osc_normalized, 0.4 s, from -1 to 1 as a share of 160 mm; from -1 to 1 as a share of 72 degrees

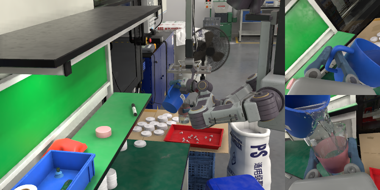R 533 -79 244, 77 64 -1, 64 -77 0, 69. L 542 20 410, 100 -2 -6, -6 -58 -81, 3. Base. Camera -236 1458 937, 53 -78 -33, -84 -55 -4

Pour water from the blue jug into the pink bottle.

[0.000, 0.000, 0.000, 0.000, 0.000, 0.000, 0.11, 0.000, -0.017, 0.009, 0.028, -0.002, 0.001, 1.00, 0.000, 0.000, 0.000]
